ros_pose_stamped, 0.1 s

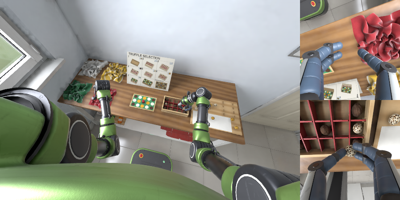R 541 -160 888, 1 -4 -100, 7 -100 4, 14, tips 0 -16 145, 12 14 146, -12 16 147. L 452 451 942, 0 0 -100, 39 92 0, 32, tips 0 25 145, 12 -24 146, -12 -24 147. Base. Camera 98 16 1709, 48 11 -87, 23 -97 0
right_pose: {position: {x: 0.5415, y: -0.1601, z: 0.8877}, orientation: {x: 0.999, y: 0.034, z: 0.002, w: 0.018}}
right_gripper: {position: 0.0140}
right_thumb: {thumb_x: 0.0000, thumb_y: -0.0161, thumb_z: 0.1450}
right_index: {index_x: 0.0115, index_y: 0.0141, index_z: 0.1460}
right_middle: {middle_x: -0.0115, middle_y: 0.0158, middle_z: 0.1467}
left_pose: {position: {x: 0.4524, y: 0.4509, z: 0.9421}, orientation: {x: 0.197, y: 0.980, z: 0.000, w: 0.000}}
left_gripper: {position: 0.0315}
left_thumb: {thumb_x: 0.0000, thumb_y: 0.0250, thumb_z: 0.1453}
left_index: {index_x: 0.0115, index_y: -0.0236, index_z: 0.1462}
left_middle: {middle_x: -0.0115, middle_y: -0.0237, middle_z: 0.1466}
base: {forward: 0.0000, left: 0.0000, turn_left: 0.000}

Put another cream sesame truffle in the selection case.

right_pose: {position: {x: 0.5366, y: -0.1381, z: 0.8784}, orientation: {x: 0.999, y: 0.039, z: 0.001, w: 0.018}}
right_gripper: {position: 0.0000}
right_thumb: {thumb_x: 0.0000, thumb_y: -0.0089, thumb_z: 0.1425}
right_index: {index_x: 0.0115, index_y: 0.0096, index_z: 0.1444}
right_middle: {middle_x: -0.0115, middle_y: 0.0086, middle_z: 0.1443}
left_gripper: {position: 0.0319}
left_thumb: {thumb_x: 0.0000, thumb_y: 0.0252, thumb_z: 0.1453}
left_index: {index_x: 0.0115, index_y: -0.0230, index_z: 0.1462}
left_middle: {middle_x: -0.0115, middle_y: -0.0241, middle_z: 0.1467}
base: {forward: -0.0001, left: 0.0001, turn_left: 0.000}
